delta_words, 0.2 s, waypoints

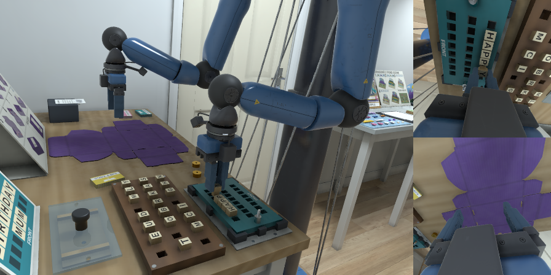R -281 257 936, 0 100 0, -47 0 88, 94. L 51 331 614, 0 100 0, -88 0 -48, 19. Base. Camera 369, 3 33 94, 100 -9 0

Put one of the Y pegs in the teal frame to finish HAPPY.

R right 0 L down 9 close 19 B500500500
